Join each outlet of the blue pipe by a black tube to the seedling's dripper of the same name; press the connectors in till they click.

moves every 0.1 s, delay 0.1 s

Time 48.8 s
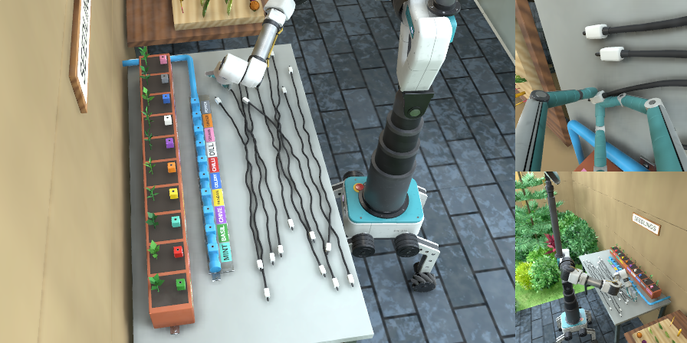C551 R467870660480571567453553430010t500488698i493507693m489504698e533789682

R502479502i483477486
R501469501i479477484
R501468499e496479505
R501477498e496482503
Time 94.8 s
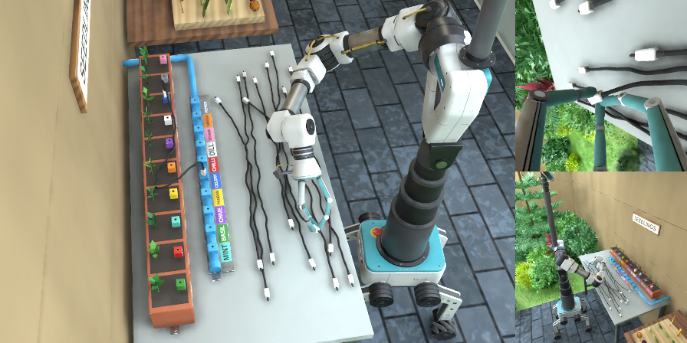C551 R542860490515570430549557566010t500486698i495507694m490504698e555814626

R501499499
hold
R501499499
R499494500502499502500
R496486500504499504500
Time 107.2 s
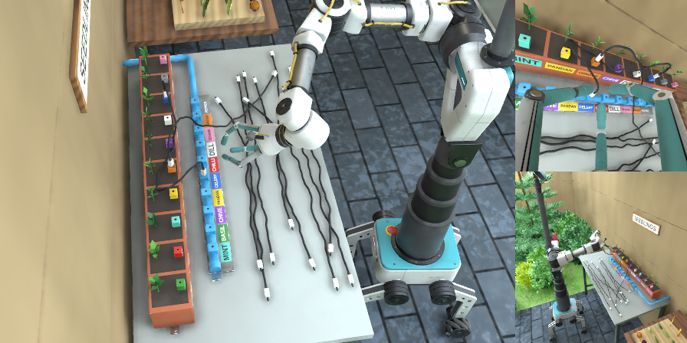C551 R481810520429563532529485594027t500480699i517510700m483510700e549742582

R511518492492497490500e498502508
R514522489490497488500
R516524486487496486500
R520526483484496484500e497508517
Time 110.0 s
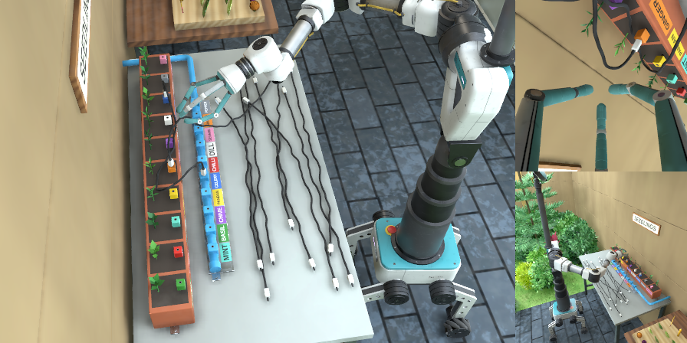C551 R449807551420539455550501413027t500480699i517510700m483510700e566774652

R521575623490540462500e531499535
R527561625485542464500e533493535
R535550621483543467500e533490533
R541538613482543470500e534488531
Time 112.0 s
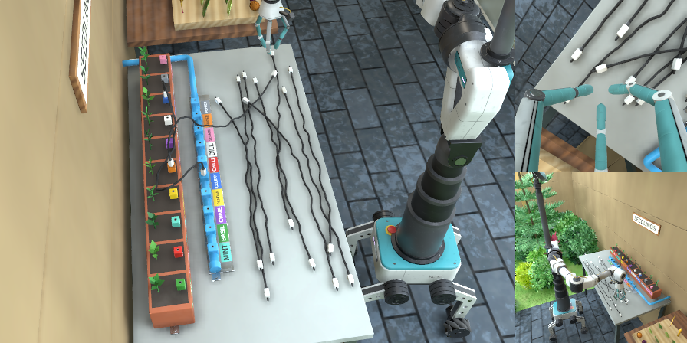C551 R513842667500600500406499465028t500480699i517510700m482510700e604759684

R501499499
hold
hold
R501498500
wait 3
R502501499500504500500
R502503499500507500500
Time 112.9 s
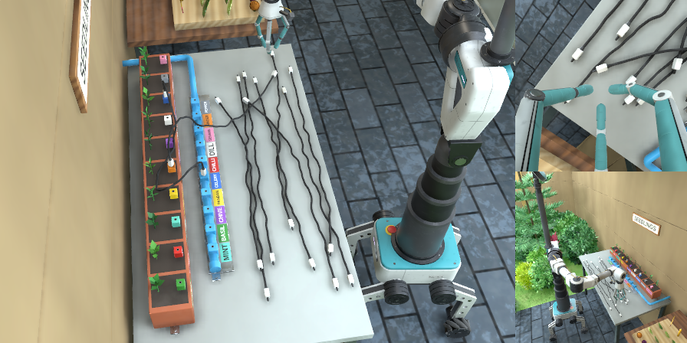C551 R513842668500600500406500465028t500480699i517510700m482510700e604759684

R503506499500513500500
R503509500500518500500
R504512500500523500500
R504513501500525500500
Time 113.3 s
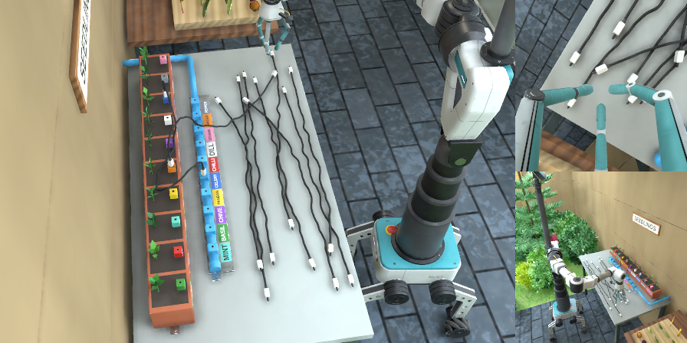C551 R513844668500600500402500478028t500480699i517510700m482510700e604759684

R505513501500526500500
R505513501500526500500
R504513501500525500500
R504512500500523500500
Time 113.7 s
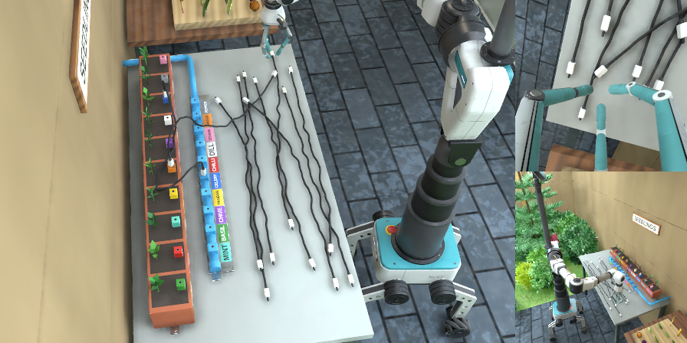C551 R514849668500600500400500509028t500480699i517510700m482510700e605761684

R503510500500518500500e500500500
R503506499500513500500
R502502499501507500500
hold
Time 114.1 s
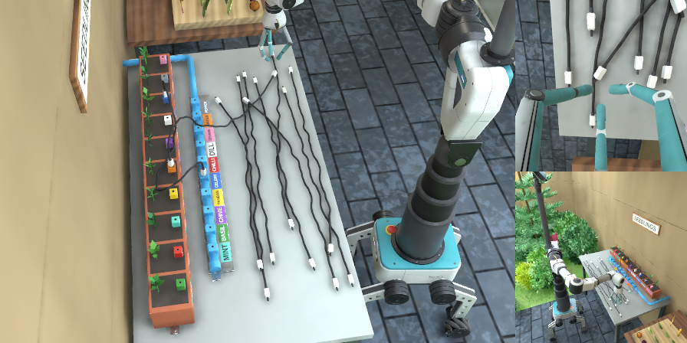C551 R515853669500600499405500532028t500480699i517510700m482510700e605761684

R501499499500501500500
hold
hold
R502508494
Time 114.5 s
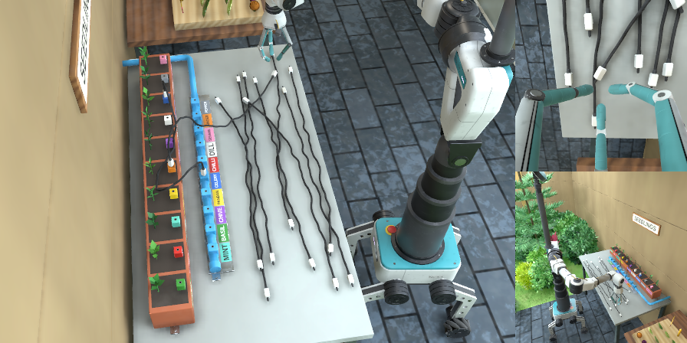C551 R515853669500600500406500535028t500480699i517510700m482510700e605761684

R502517489
R503525485
R502527486
R502525490
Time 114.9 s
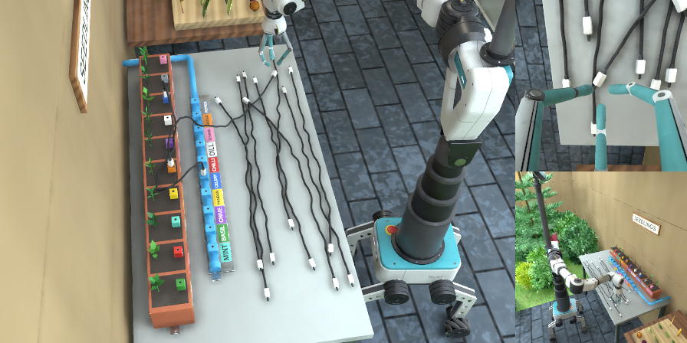C551 R516858666500600500406500535028t500480699i517510700m482510700e604763684

R501521495
R497514499
R493508502
R489503503
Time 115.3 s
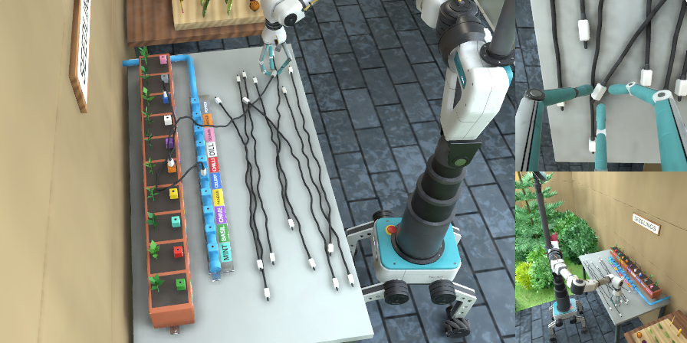C551 R516867664500600500406501535028t500480699i517510700m482510700e602765683

R487501504
R490501503
R495503502
R499504500
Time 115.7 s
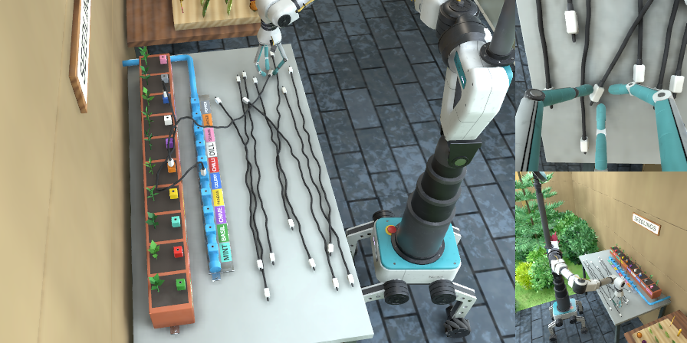C551 R511868665500600499406501535028t500480699i517510700m482510700e598766681

R501504499
hold
hold
hold
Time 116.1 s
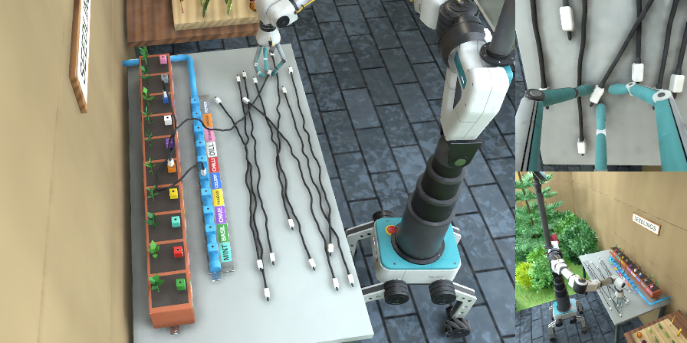C551 R511869666500600500406500535028t500480699i517510700m482510700e597767680

Rm501500500
hold
R501499499
R502498499
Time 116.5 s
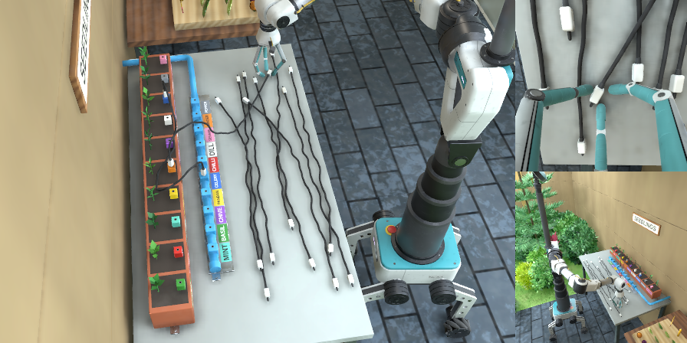C551 R511869666500600500406500535028t500480699i517510700m482510699e597767680

R503498499500497500500
R504498498500493500500t500502500i499499500m502499500
R504499498500493500500t500505500i496497500m504497500
Rt500505500m504497500
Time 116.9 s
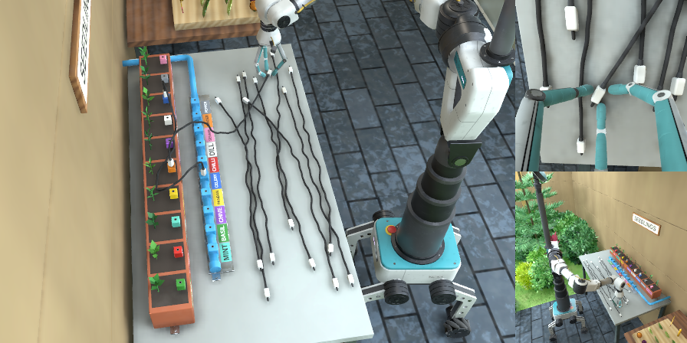C551 R511869666500600500405500531025t500481699i516509700m484509699e598767681

R502500499t500505500i496498500m504497500
Rt500504498i495497498m505497498
Rt500517493i478487490m521488490
R501500499501500500500t500529487i464478480m534479481
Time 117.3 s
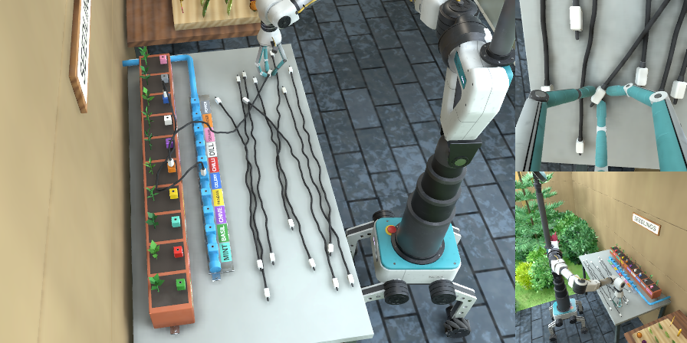C551 R512869665500600500404500529016t500484699i512508699m489507699e598767681

R500499498506499498500t500535484i466475479m533476480
R500500495513497496500t500535484i468477480m532477480e483498490
R499500493518494494500t500533485m533477479
R499501493520491493500i468476479
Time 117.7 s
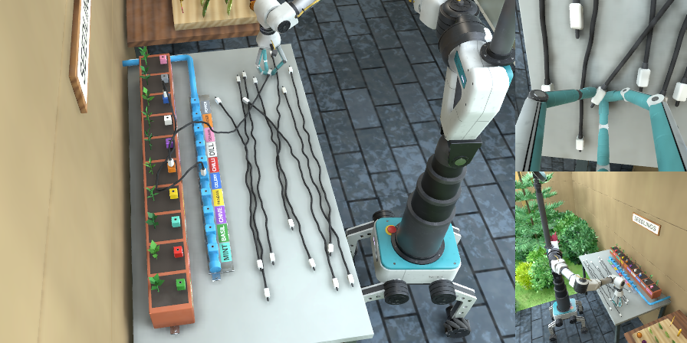C551 R512870666502600506404501527007t500487698i503507696m496507696e596767680

R499502494520487491500
R499503494520483489500
R500504494519479486500
R500505494518476484500
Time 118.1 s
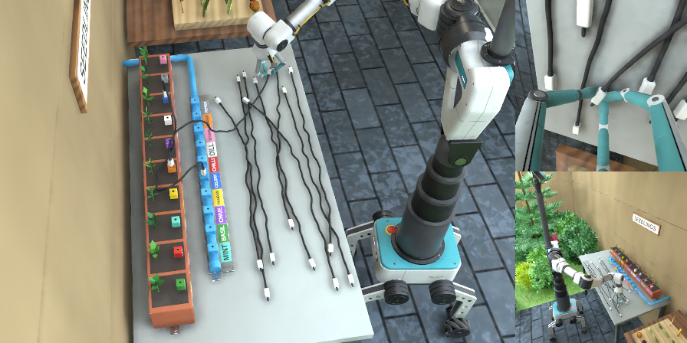C551 R511870665510594533401507511007t500487698i503508696m496507696e586767673

R500506495517474480500i469476480e466506469
R501507495516471476500e466507466
R500506496515469472500e466508463
R501508496513468469500e468511462
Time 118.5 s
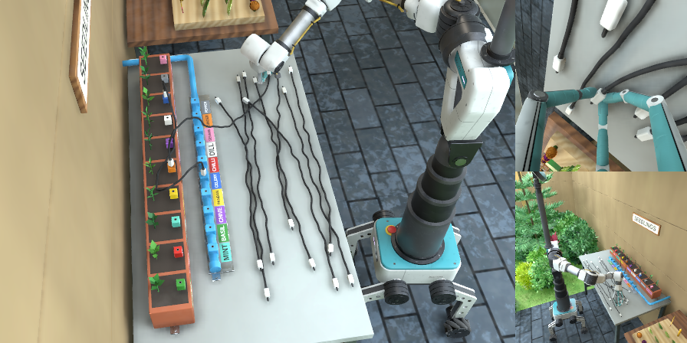C551 R511870665517581556407531483007t500487698i500508695m494507697e574769663

R502506497509476475500e478510472
R503502499505487485500i475476482m538478478
R504493501i481477485
R504481502t500533485i479477483
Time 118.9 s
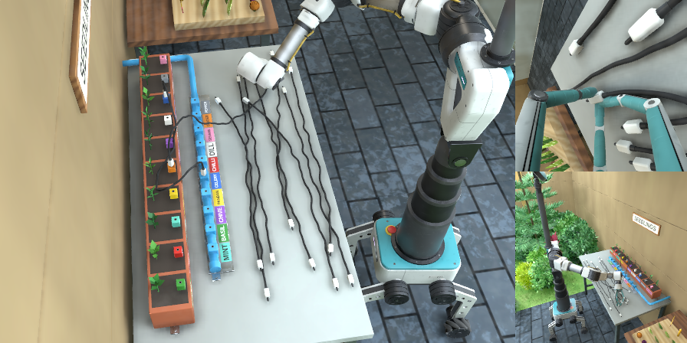C551 R511870664520570568425556465010t500487698i493507693m489504697e566771653

R503471501t500532487i480478485m538480479
R502467499t500528489i483480488m535482483
R502475499
R501486499m535482482
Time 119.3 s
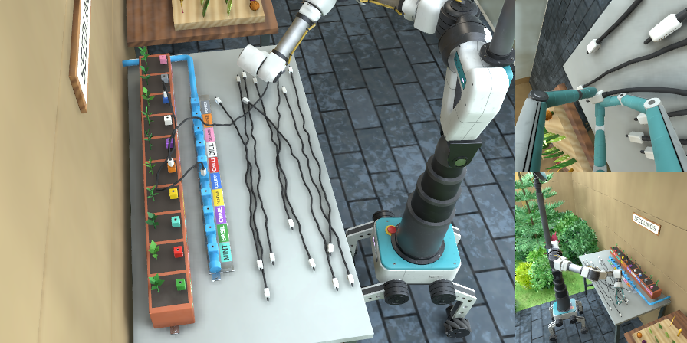C551 R511861665520570569425556465010t500487698i494507694m489504698e567767655

hold
hold
hold
hold
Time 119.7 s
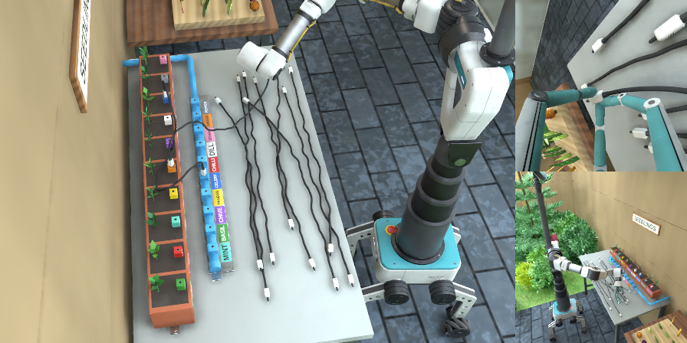C551 R512859665521570569425557465010t500487698i494507694m489504698e568765656

hold
hold
hold
hold
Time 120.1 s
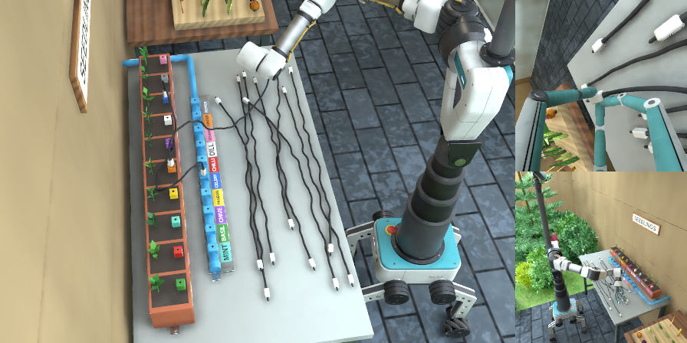C551 R512859665521570569425557465010t500487698i494507694m489504698e568765656

R499493497499501501500
R496486494497502503500
R491474490494504506500e504485505
R487464487491507509500e506479507
R483452483488509512500
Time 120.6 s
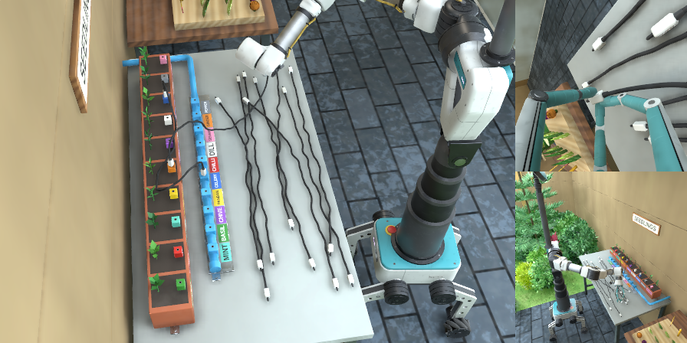C551 R510856664520571567424554465010t500487698i494507694m489504698e568763657

R480445481487511513500
R478441479486512514500
R475442477485512515500
R471444474484512516500
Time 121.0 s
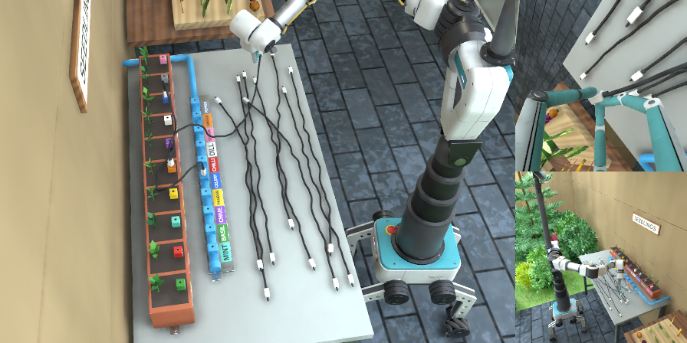C551 R503838656515584552412535469010t500487698i494507694m489504698e571754660

R467447470484513516500e499480495
R462451466484513516500e495480490
R458454462484513517500
R456456461483514517500
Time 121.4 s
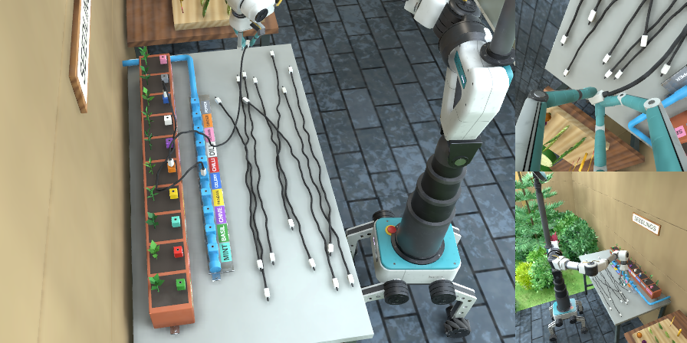C551 R490820645505594533403512478010t500487698i494507694m489504698e571747659

R455457460482514518500t500530487i481479485m537481480
R455457461482514518500
R455458460483513518500t500532486i479478484m538480479
R455458460483513518500e490491484
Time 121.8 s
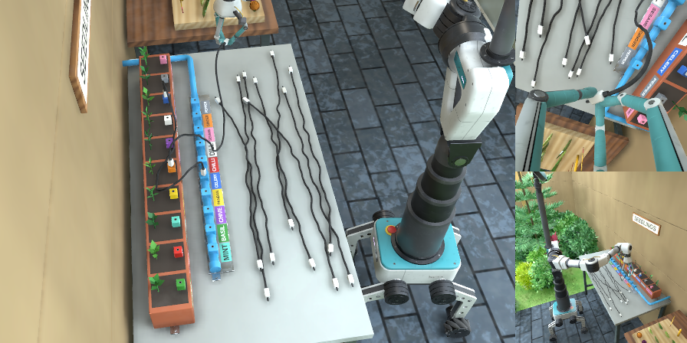C551 R473806630488598512401489495010t500487698i494507694m489504698e568743654

R455459459483513518500
R456462460483514518500
R460468462483514518500
R468484468483514518500t500533485i478476483m540479477
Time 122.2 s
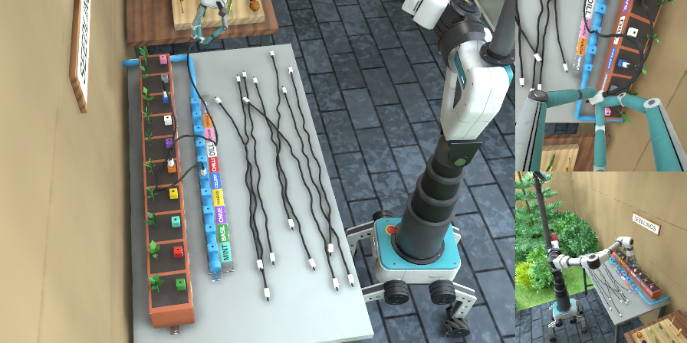C551 R455791615468595496406469516010t500487698i494507694m489504698e564740648

R478503476483513518500
R491528486483513518500
R502548493483513518500e528541544
R510564498483513518500
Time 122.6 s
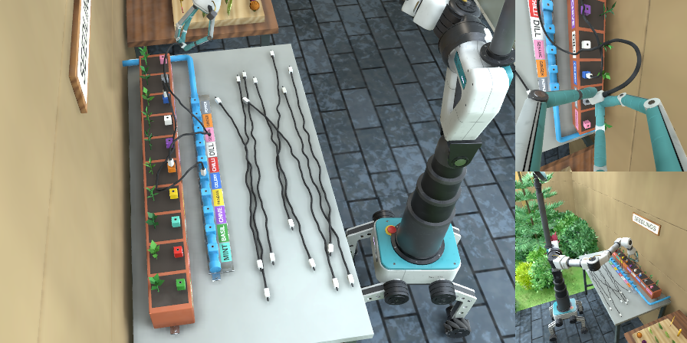C551 R445788605450586486417457536010t500487698i494507694m489504698e566746652

R515571499482513517500
R516574499482512517500
R516572499483512516500
R514566498485511515500
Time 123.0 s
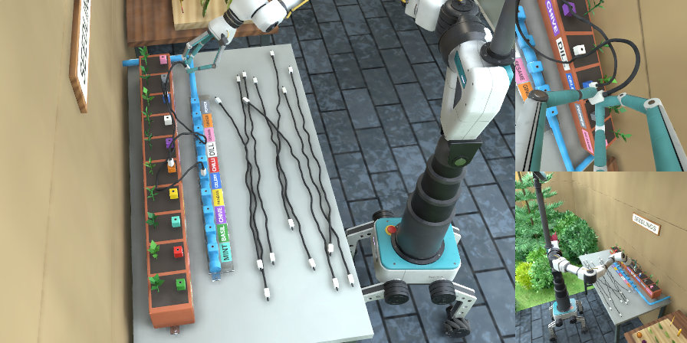C551 R446809605431570480435452558010t500487698i494507694m489504698e577764666

R511558498487509514500
R507550498489508512500e519558497
R504543499491507510500
R502535498493506508500
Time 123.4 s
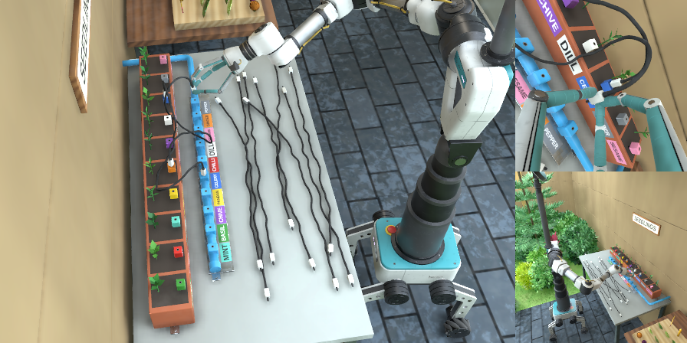C551 R449834605417551479453454575010t500487698i494507694m489504698e586787669

R502529498494504507500
R502521499496503506500
R502515500497502504500
R501507500
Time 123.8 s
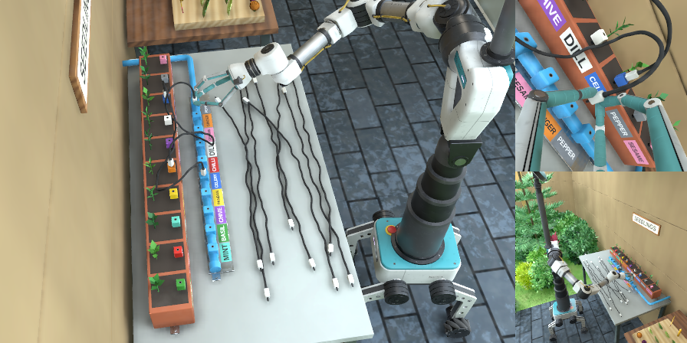C551 R450845604412543480461457582010t500487698i494507694m489504698e591801665

hold
R500499499500501501500
hold
hold
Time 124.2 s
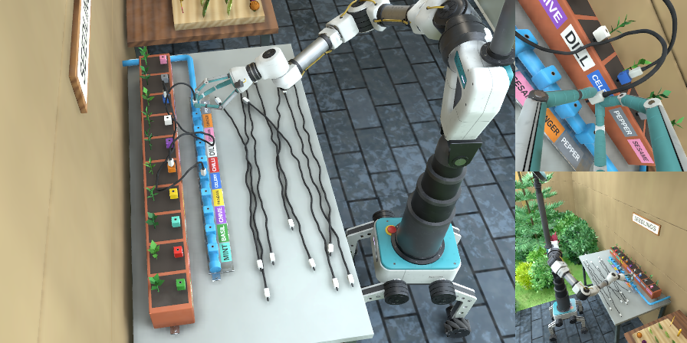C551 R450846605411541481463457583010t500487698i494507694m489504698e592805664

hold
R502506499501500503500
R502514498501500505500
R503518498
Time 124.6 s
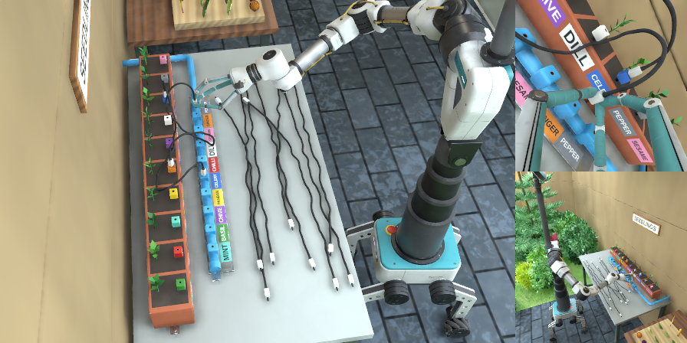C551 R449847605410540481464457583010t500487698i494507694m489504698e592806664

R502514499e505515493
R501509500e503508496
R501507499500500501500e501506496
R501506498
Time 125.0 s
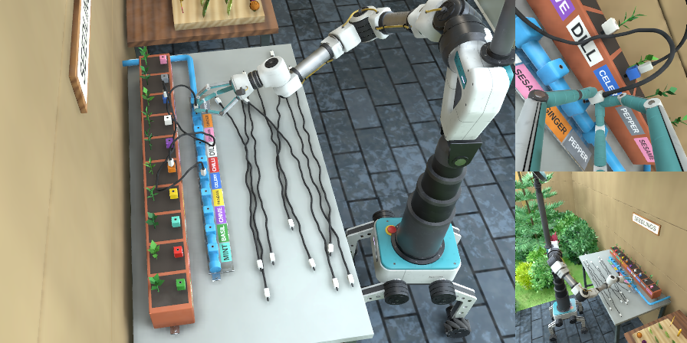C551 R450853605409537482465455582010t500487698i494507694m489504698e594812661

R501506498
R501507499
R501508499
hold
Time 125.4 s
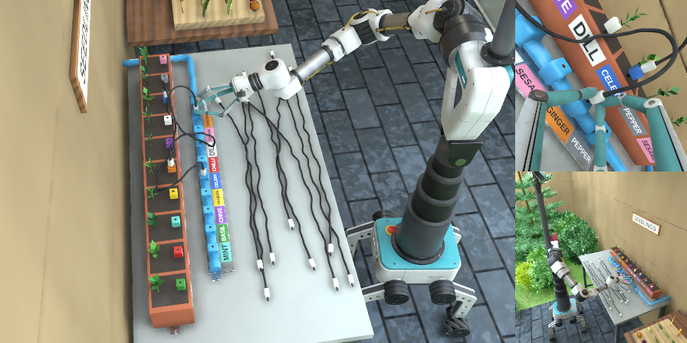C551 R450854604408536482466455583010t500487697i494508694m490505698e595814660

hold
hold
hold
hold
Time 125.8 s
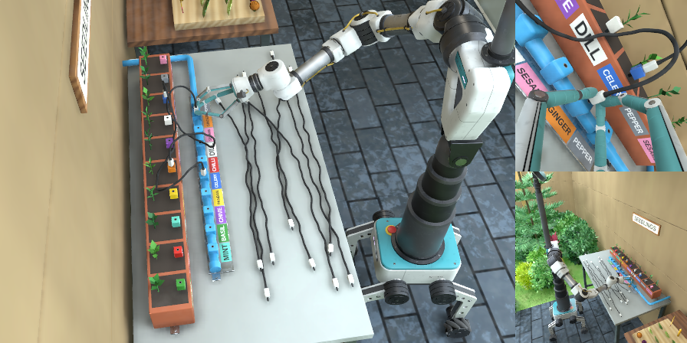C551 R450855604408536481466455583010t500487697i494508694m490505698e595815659

R501506500500500501500t500538482i471472477m546474470
R501509500t500546475i462467466m555469459
R501511500500500501500t500547474i461466464m557468457
R501513500
